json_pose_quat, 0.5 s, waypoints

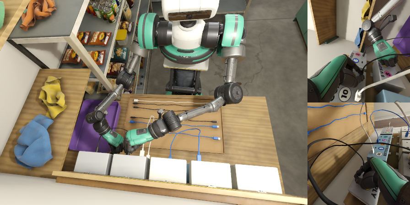R 651 -279 209, 69 -12 -71, -7 97 -22, 0, tips 13 41 123, 21 49 125, 7 43 72, -10 40 64, -21 39 58. L 647 -160 370, 68 -32 -66, -4 88 -47, 0, tips 19 -37 124, 16 -57 126, 7 -45 63, -10 -43 56, -22 -41 51. Base. Camera 699 50 1034, -38 -21 -90, -20 97 -14
{"right": {"position": [0.651, -0.279, 0.209], "rotation": [0.366, -0.072, 0.923, -0.092], "gripper": 0.000, "thumb": [0.013, 0.041, 0.123], "index": [0.021, 0.049, 0.125], "middle": [0.007, 0.043, 0.072], "ring": [-0.010, 0.040, 0.064], "little": [-0.021, 0.039, 0.058]}, "left": {"position": [0.647, -0.160, 0.370], "rotation": [0.349, -0.107, 0.905, -0.219], "gripper": 0.000, "thumb": [0.019, -0.037, 0.124], "index": [0.016, -0.057, 0.126], "middle": [0.007, -0.045, 0.063], "ring": [-0.010, -0.043, 0.056], "little": [-0.022, -0.041, 0.051]}, "base": [0.000, 0.000, 0.000]}

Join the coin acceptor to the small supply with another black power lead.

{"right": {"position": [0.654, -0.279, 0.207], "rotation": [0.368, -0.070, 0.922, -0.095], "thumb": [0.014, 0.044, 0.122], "index": [0.018, 0.046, 0.124], "middle": [0.007, 0.044, 0.068], "ring": [-0.010, 0.041, 0.060], "little": [-0.021, 0.040, 0.055]}, "left": {"position": [0.660, -0.153, 0.365], "rotation": [0.349, -0.112, 0.905, -0.216], "thumb": [0.019, -0.069, 0.108], "index": [0.022, -0.025, 0.108], "ring": [-0.010, -0.042, 0.057], "little": [-0.022, -0.041, 0.052]}, "base": [0.000, 0.000, 0.001]}
